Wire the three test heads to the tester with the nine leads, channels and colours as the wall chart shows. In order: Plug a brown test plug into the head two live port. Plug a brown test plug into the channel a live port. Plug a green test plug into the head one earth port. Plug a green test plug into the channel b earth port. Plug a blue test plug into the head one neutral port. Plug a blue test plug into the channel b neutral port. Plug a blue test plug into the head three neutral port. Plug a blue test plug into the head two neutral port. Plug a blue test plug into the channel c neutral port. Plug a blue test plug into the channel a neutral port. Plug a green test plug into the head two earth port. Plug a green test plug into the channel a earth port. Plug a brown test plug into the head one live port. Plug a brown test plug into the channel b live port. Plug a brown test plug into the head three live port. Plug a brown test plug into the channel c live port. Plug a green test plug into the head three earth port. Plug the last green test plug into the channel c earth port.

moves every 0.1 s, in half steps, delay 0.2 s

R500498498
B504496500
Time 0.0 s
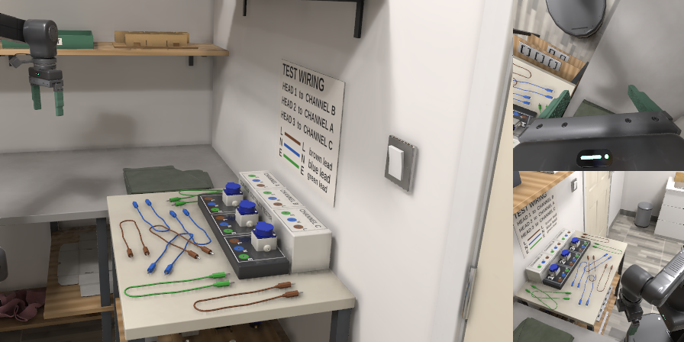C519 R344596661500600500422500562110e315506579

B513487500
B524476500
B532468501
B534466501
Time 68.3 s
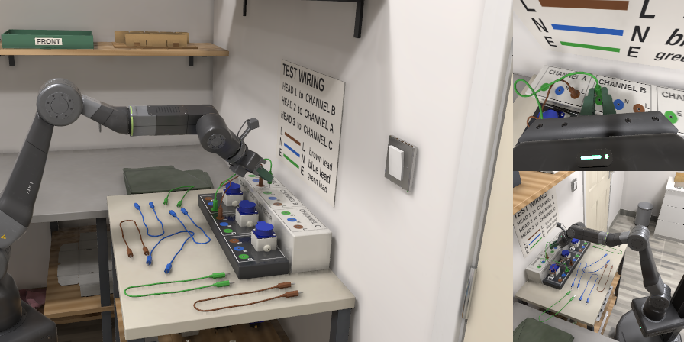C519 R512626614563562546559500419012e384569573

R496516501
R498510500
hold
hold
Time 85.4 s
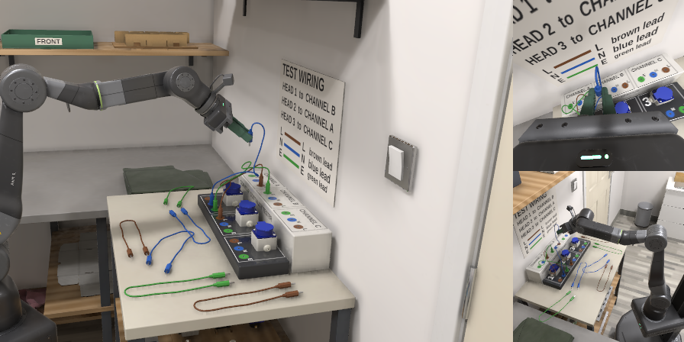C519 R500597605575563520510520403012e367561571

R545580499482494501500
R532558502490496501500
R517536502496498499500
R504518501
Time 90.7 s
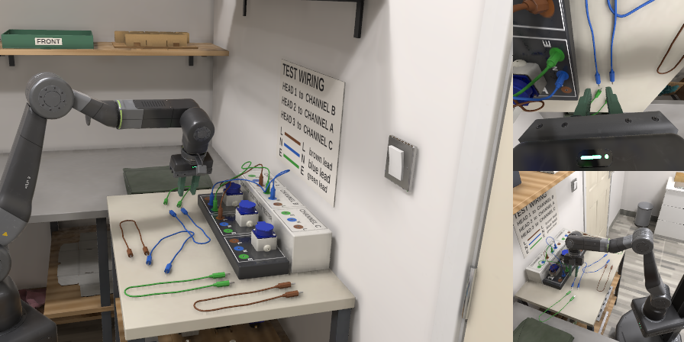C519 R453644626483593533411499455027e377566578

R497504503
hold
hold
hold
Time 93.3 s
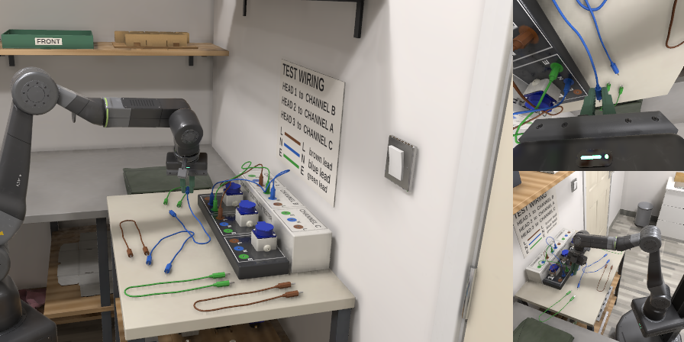C519 R455639624498588547400499499011e370563573

R526462442536590534500
R528474441537588540500
R528482441540586544500
R528488441542584545500
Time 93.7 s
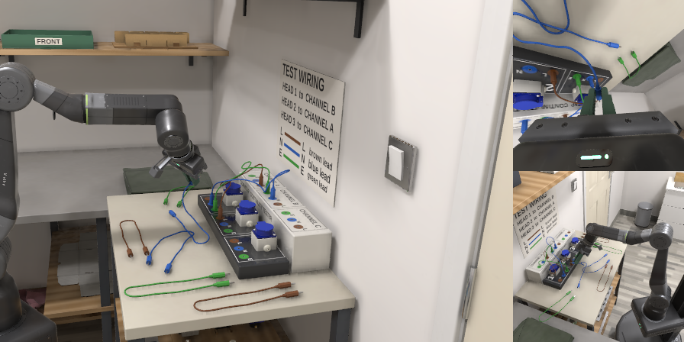C519 R461629612518575564424469557011e361559564

R528490439545584546500
R528494441549580547500
R528496441552578549500
R528498441554576548500
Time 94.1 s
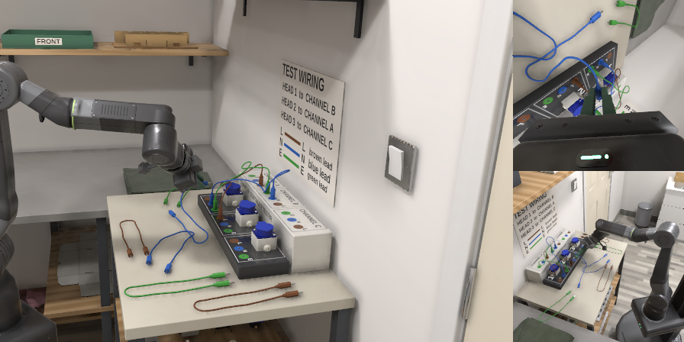C519 R467626599537561570486429569011e357558559

R528500441557574547500
R528502439561570546500
R529500437563568546500
R531500436565566545500
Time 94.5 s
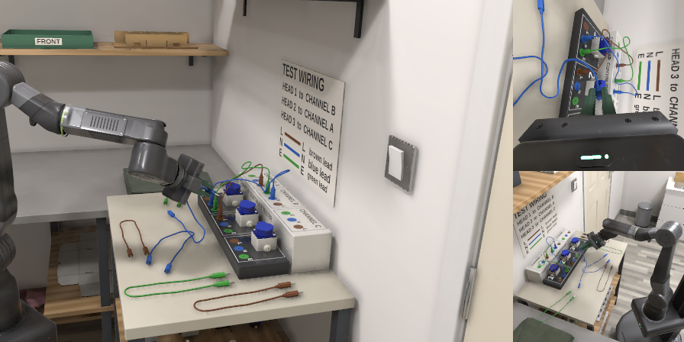C519 R474626586556549567545414525011e356558557

R531504436566564541500
R529506437565560537500
R528506439560554532500
R525508444552544526500
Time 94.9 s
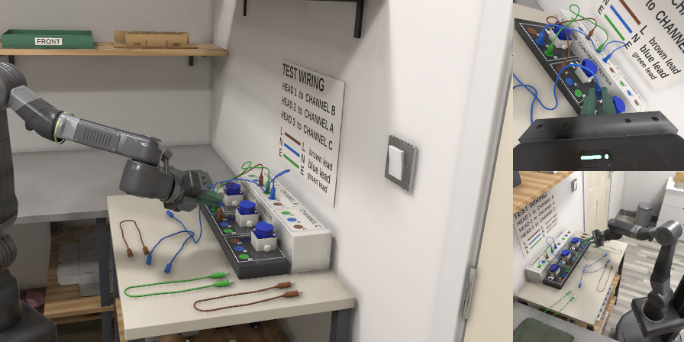C519 R481627571573538557566438457011e357558554

R525512450547538523500
R525520461542532520500
R527526468535528518500
R528530487529520515500
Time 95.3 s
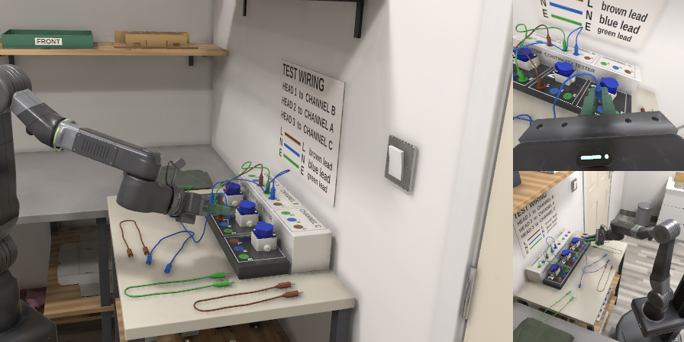C519 R487630559582534546555476420011e361559552

R528532503522512513500
R519526510512506507500
R510514508
hold
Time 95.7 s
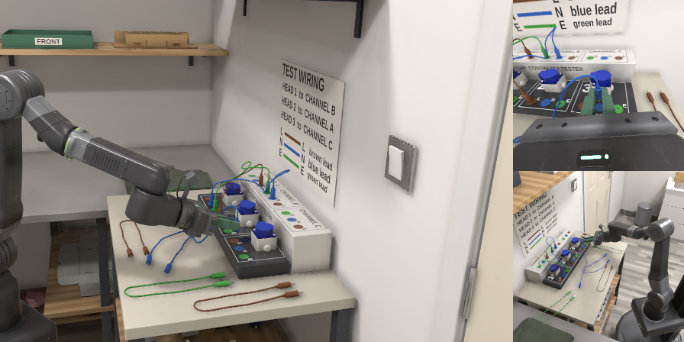C519 R493637557584534542545499411011e368561550

R499500502
hold
hold
R498502500
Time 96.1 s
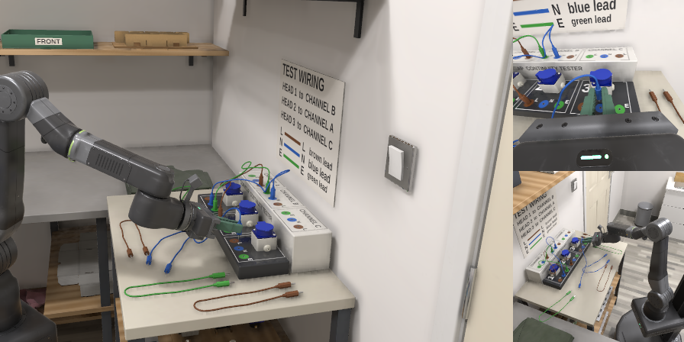C519 R494638558584534542545500411011e370562550

R500514502499500502500
R500528502499500504500
R500528502
R500520500
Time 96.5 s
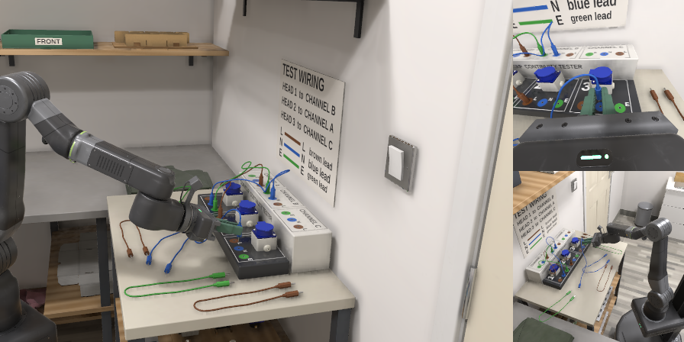C519 R494640558584535542545500411011e371562550

R498516500
R496516501
R498512500
R499508502
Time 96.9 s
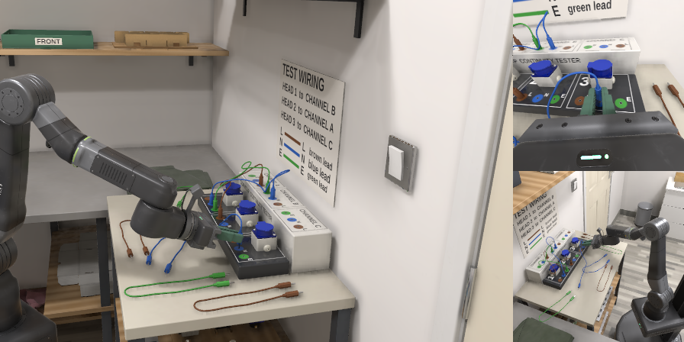C519 R494645558584536542545500411011e374563549

hold
hold
R499520502497500503500
R499534502497500505500
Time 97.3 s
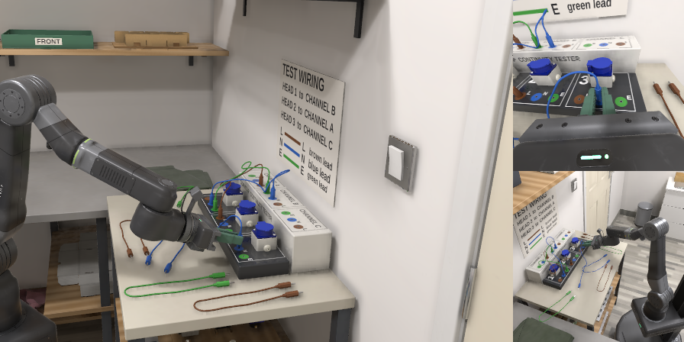C519 R494646558584535542545500410011e375564549

R499534502498500507500
R501530504
hold
hold
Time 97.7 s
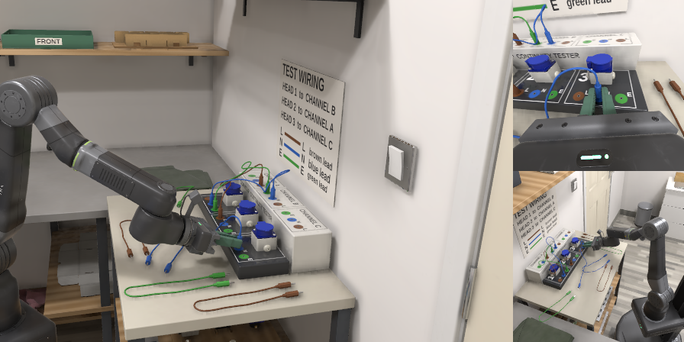C519 R494648557584536541545499410012e377564548

R503524505496500509500
R503528505495500514500
R503528505495500512500
hold
hold
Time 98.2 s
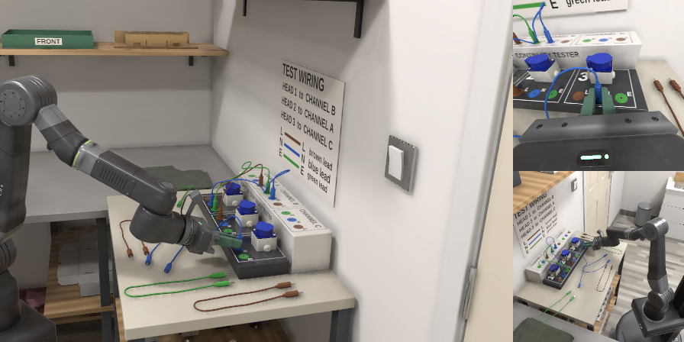C519 R494648557583538541544500410012e376564549

R503526505499498502500
R501526504502498500500
hold
R501522504499500504500
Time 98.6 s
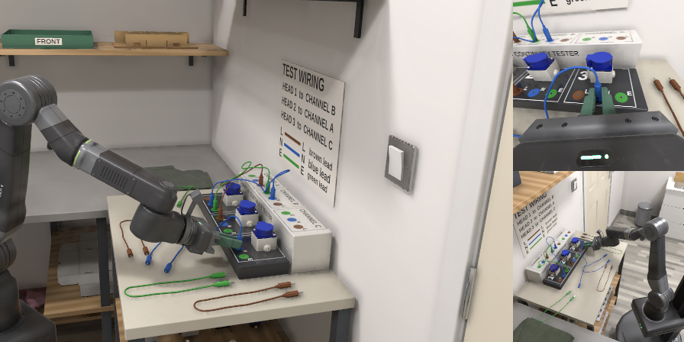C519 R494649557583537541545499410012e377564549

hold
hold
R503512503
R503502503498500507513
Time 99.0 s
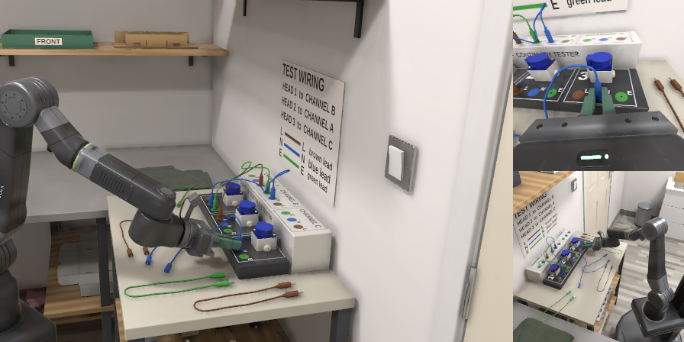C519 R494649557584535542545499411011e377564548

hold
hold
hold
R501500504
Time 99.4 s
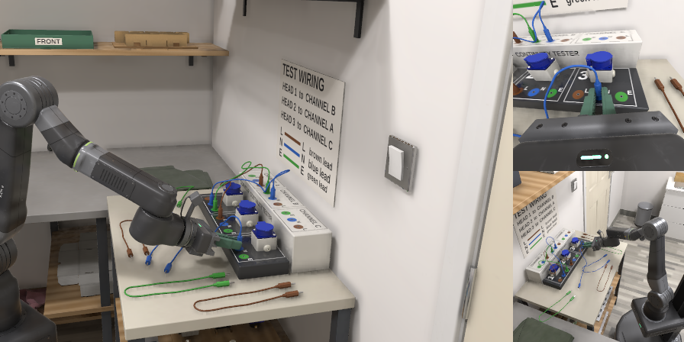C519 R494649557583537542545500411011e377564549

hold
R497498503498500500500
R496494501494500510500
R496490499489500521500
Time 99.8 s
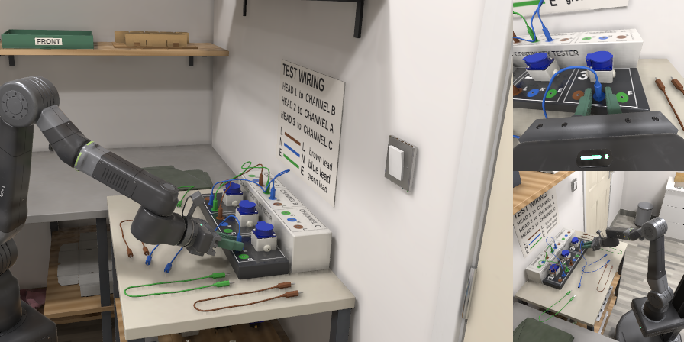C519 R494649558583537541545500411024e377564549

R493486498485500529500
R493488498484500533500
R495490497485502529500
R495496497487502522500
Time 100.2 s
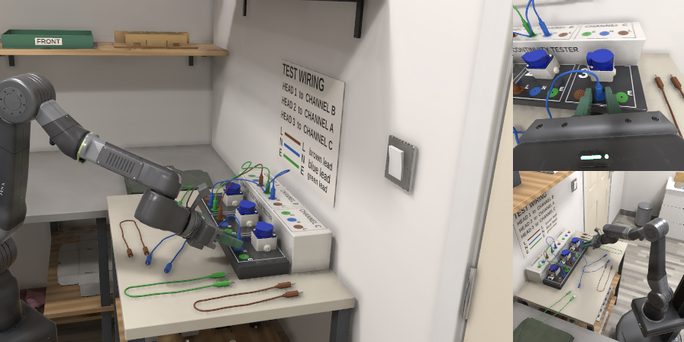C519 R493648558577551539545500411024e374563552

R498498499493500512500
R498500499
hold
hold
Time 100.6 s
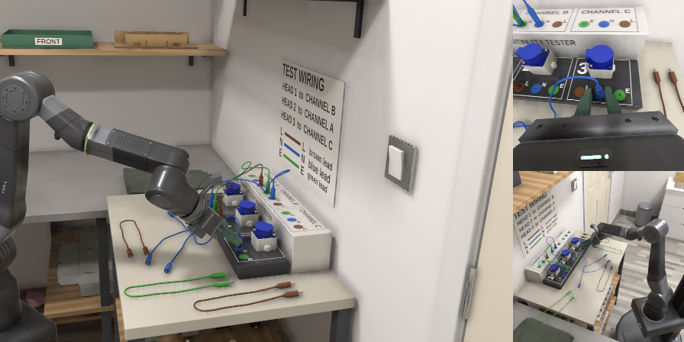C519 R493646557567566534545500411024e373562555

hold
hold
R500502502501500498500
R503504503503500495476
R501504504501500496500
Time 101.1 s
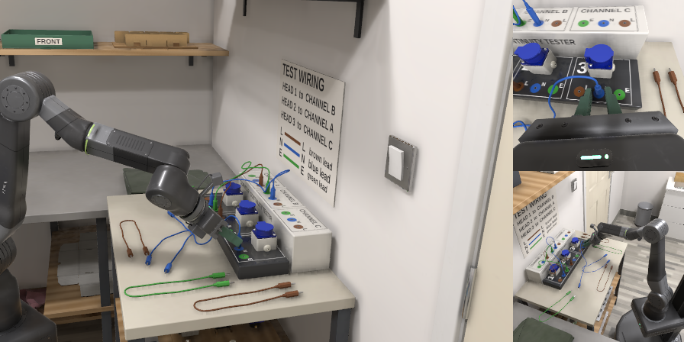C519 R493647557567566534545500411024e373562555

R499500502
R498498500
hold
hold
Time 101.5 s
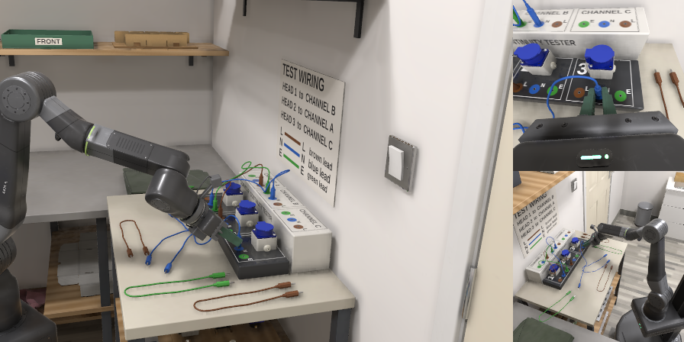C519 R493647557568564534545499411012e374563555

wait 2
R498514500
R498526500499500502500
R498528500
R498522500
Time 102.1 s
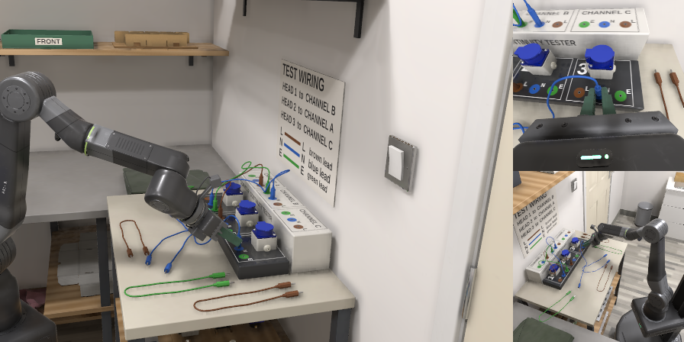C519 R493648557569563535545499411011e374563554

R498520500
hold
R498518500
R498512500
R498504500497500505513
R498502500
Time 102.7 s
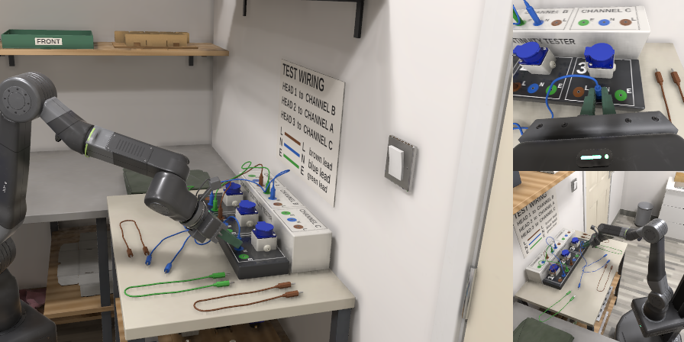C519 R493648557569563535545500411011e375563554

hold
hold
hold
hold
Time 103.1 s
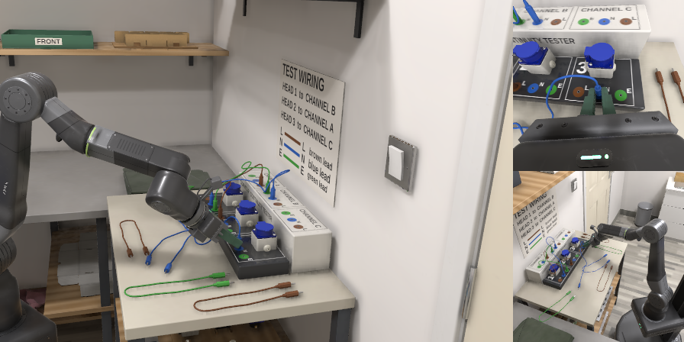C519 R493649557568565535546500411018e374563554

R496496501
R484484494
R470470487
R455456478494498500503
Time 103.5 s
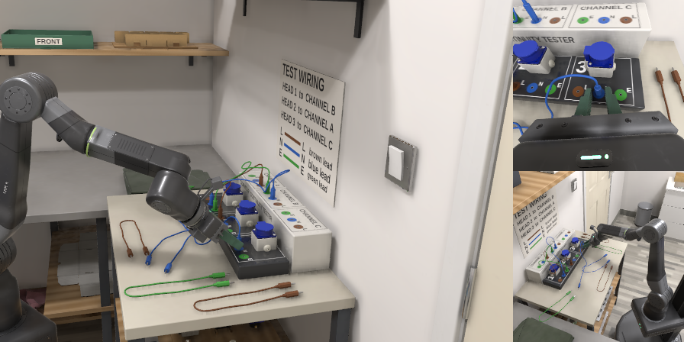C519 R493649557568565534545500411024e374563555

R448448474486492502500
R446446474473480507500
R447448478458470513500
R445452485441462519503
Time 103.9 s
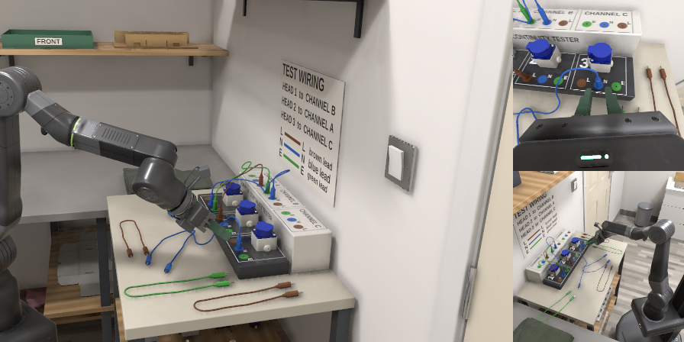C519 R485640553567567533548495412024e364560554

R438460493429458528500
R432480501423458538500
R429502506421460545500
R432518507420464549500
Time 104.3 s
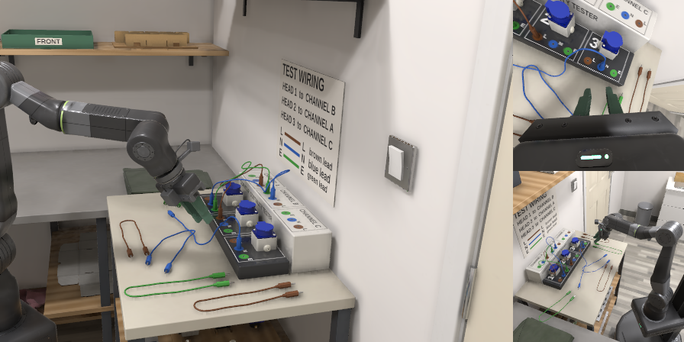C519 R472630549549586517571472436027e355558557

R437528506420468551500
R453540504426474550500
R471548501435480545500
R487548497448488538500
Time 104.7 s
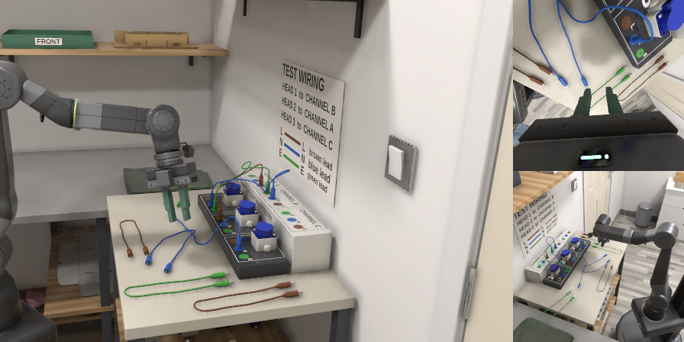C519 R458633550517594471594476476027e359559562

R494542493460492529500
R495530487477496516500
R494518483
R496510484
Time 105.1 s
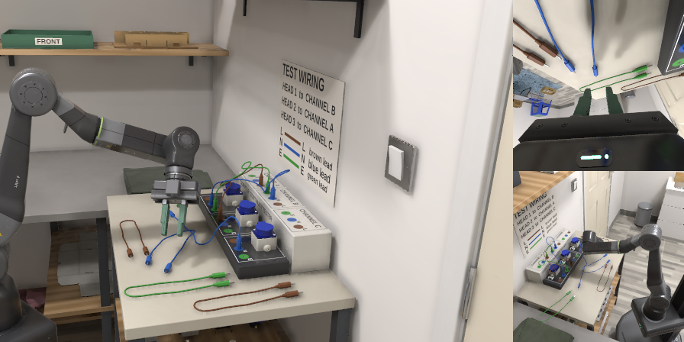C519 R454643549497577436600497492027e373563570

R498506490
hold
hold
hold
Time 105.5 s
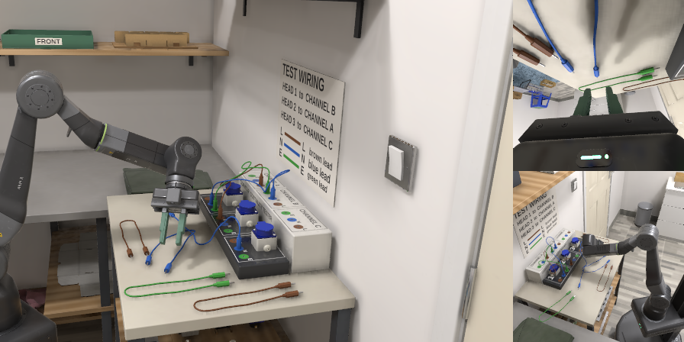C519 R454646546495575434600500492027e375564570

R496520491504502499500
R494540483506502500500
R494548483506502500500
R495546489
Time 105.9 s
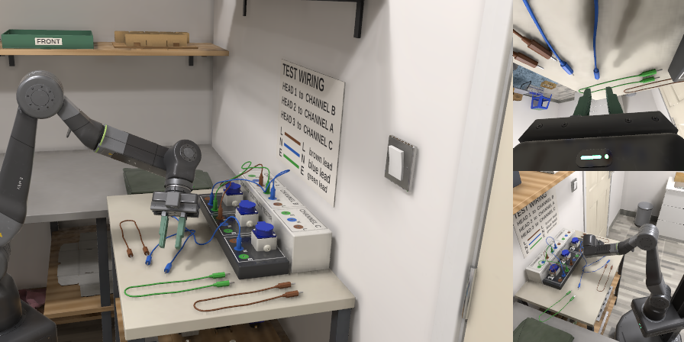C519 R453649545495576435600500491027e375564570

R496536493502500500500
R497524497502500500473
R498512499
hold
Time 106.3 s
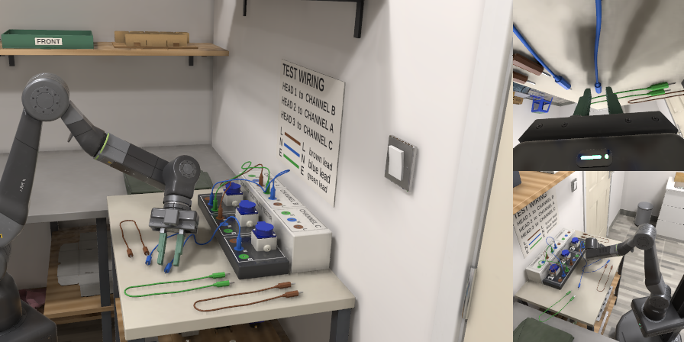C519 R453658543494578437600500491027e379565570

hold
hold
hold
hold
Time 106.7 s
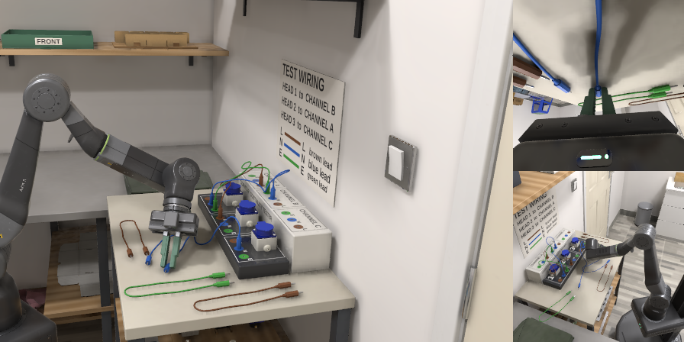C519 R453660543494578438600500491011e379566570

hold
R499476504
R500454508503500495500
R504438516515502480500
R508430525531506467500
R519422541549510457500
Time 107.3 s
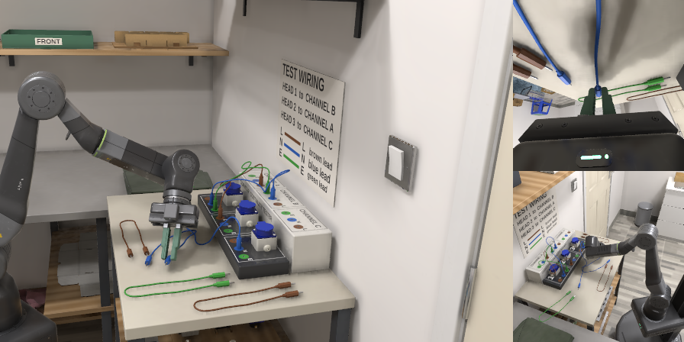C519 R453653544497579439600497491011e377565569

R530424561561512449500
R540428575569514447500
R546432583575516448500
R550438591581520453500
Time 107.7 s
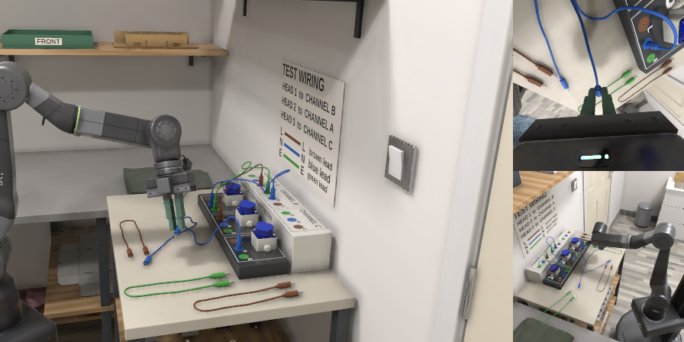C519 R459637555523593472592470476011e359559563

R553442594582520458500
R554456600578520466500
R556476599574522475500
R548526583564524492500
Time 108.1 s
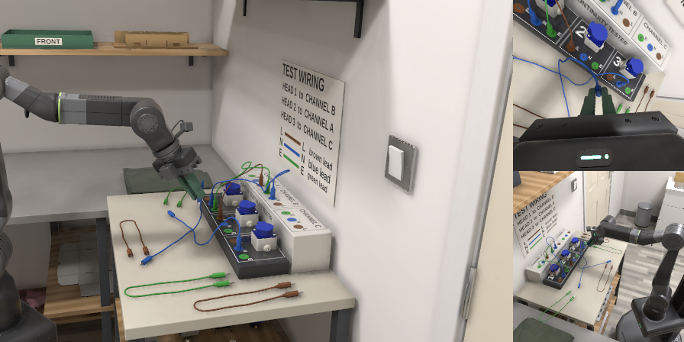C519 R470624574553582520575466443011e348557559

R539570562553522505500
R534578545537516507500
R531564531520512507500
R519542520510506506500
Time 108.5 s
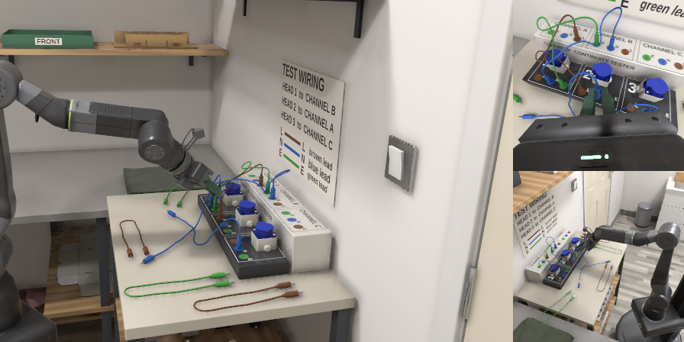C519 R480631591562566543561493421011e355558561

R506524509
R499510502
hold
hold
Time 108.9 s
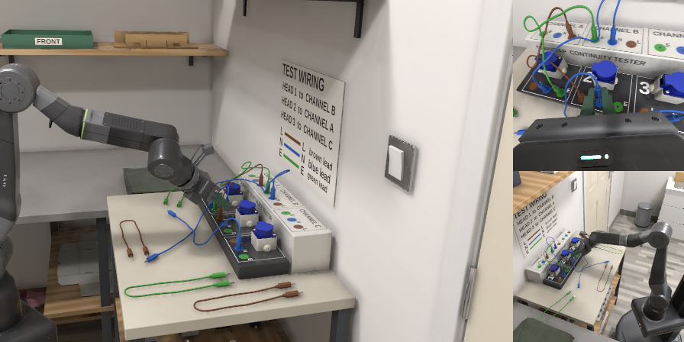C519 R484639594562565545558500419011e363560563

hold
R493516498504500493500
R488532495509500487500
R491528496
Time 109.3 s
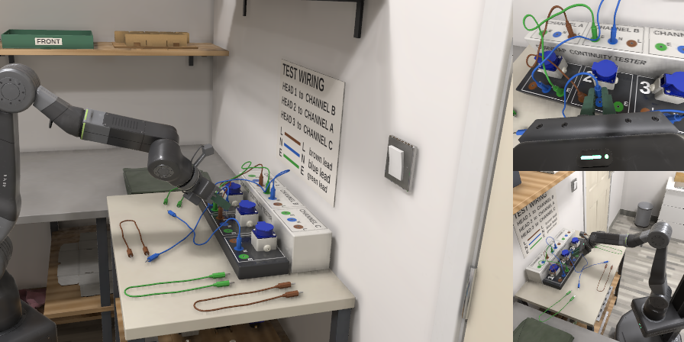C519 R484639594562564545559500419011e364560563

R496518499
R498518500
R498518500
hold
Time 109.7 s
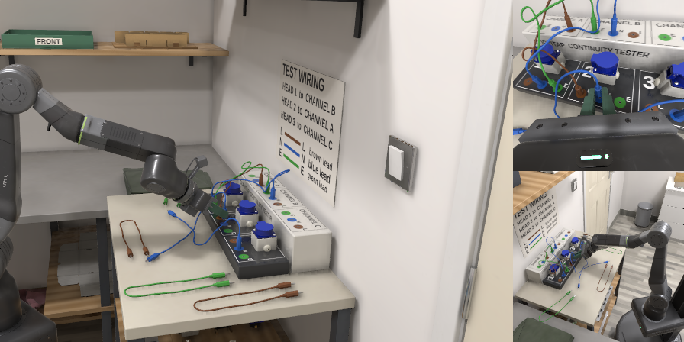C519 R483645593566559547558500419011e365560562

R496508501
hold
hold
hold
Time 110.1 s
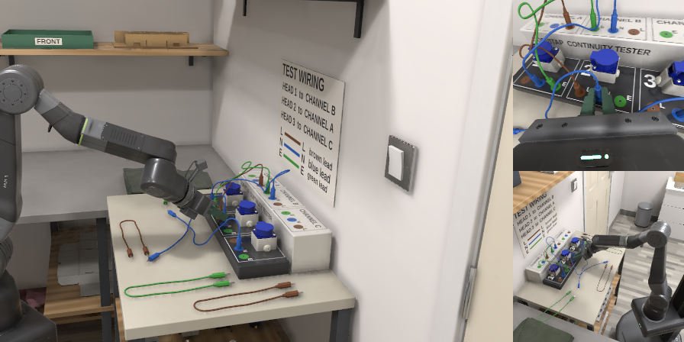C519 R483647593566559547558499419011e366560562

R498518500
R498532500499500502500
R499532502497500505500
R499522502
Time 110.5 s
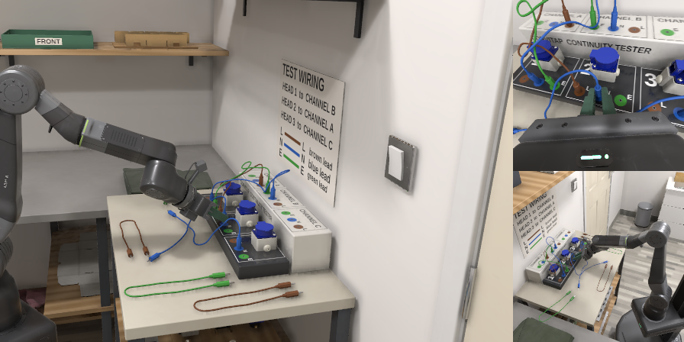C519 R483648593566558547558499419011e366560562

hold
hold
R499512502
R499504502497498505513
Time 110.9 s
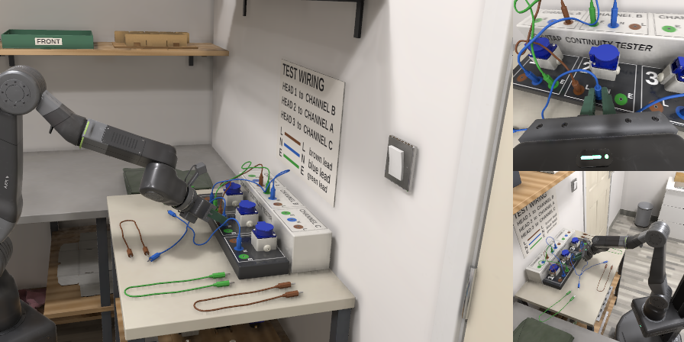C519 R483649593566558547558499419011e367561562

R499502502
R499502502499500502500
hold
hold
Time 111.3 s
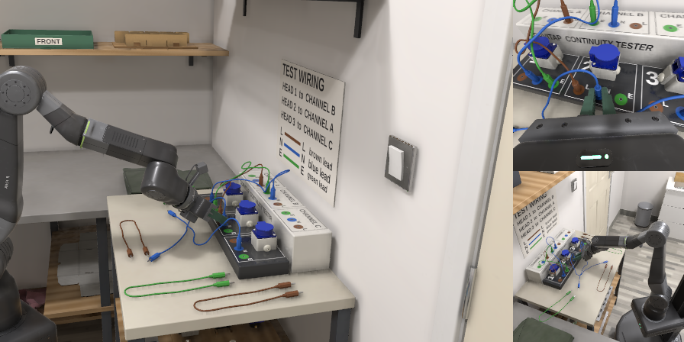C519 R483649593565560547559499419011e367561563

hold
R495496497
R485484491
R473470482
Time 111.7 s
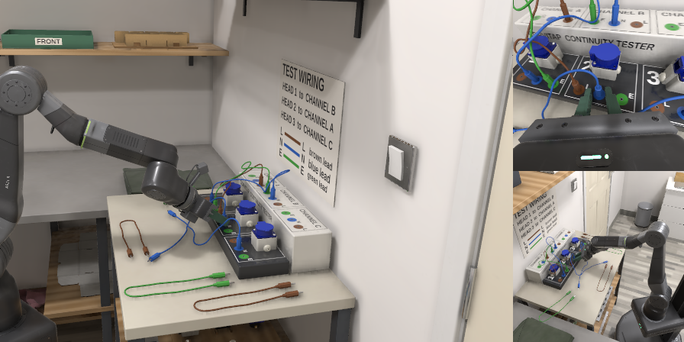C519 R483650594565560546558500419024e367561563

R463458474495494495500
R458452472487488491500
R458454473475474484500
R464458478463460474500
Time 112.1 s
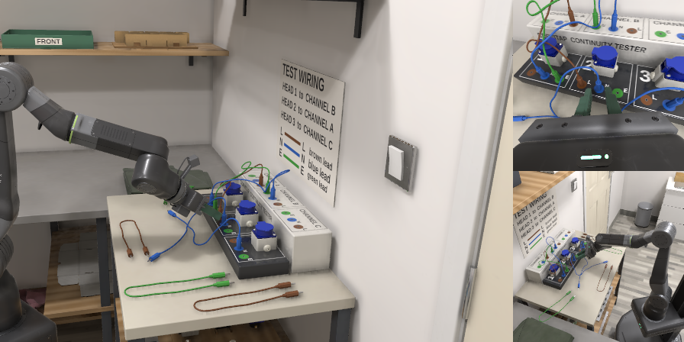C519 R477643589565560547561496421024e360559561

R469458485452446465500
R469454491446434456500
R474452503443428453500
R479456516443424453500
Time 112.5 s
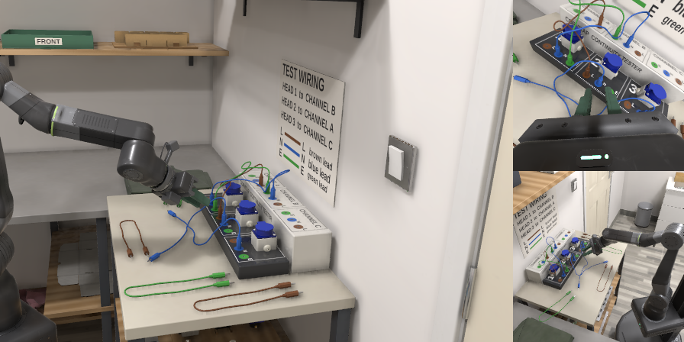C519 R469633585562561550578460451024e349557558

R480472528447422454500
R478484535449418455500
R479494540451416455500
R479504540456414456500
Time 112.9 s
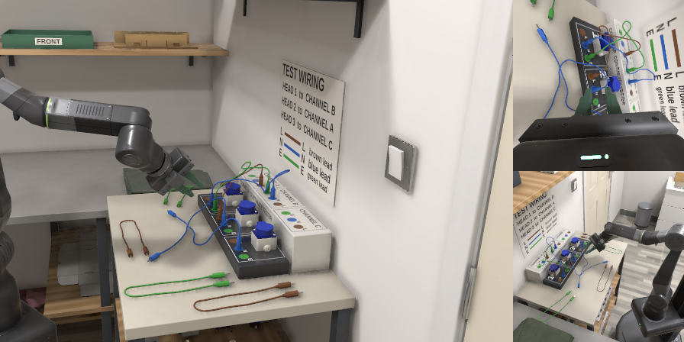C519 R464626589553562558565426520024e345557558

R479510538460412456500
R479512538464410456500
R479514538468408455500
R479516538474406455500
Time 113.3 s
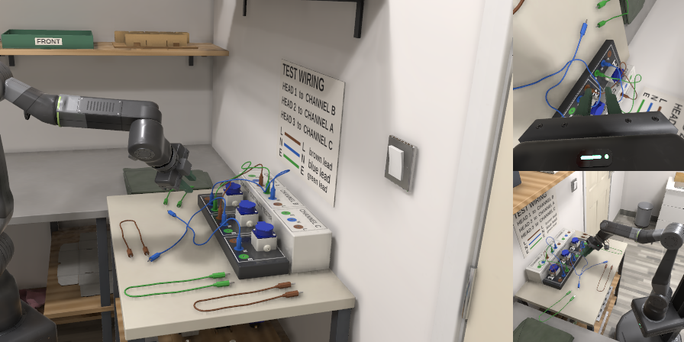C519 R460627597535568565507429570024e350557558

R478516536480404455500
R476516537485404456500
R477516539489404455500
R477518539495402458500
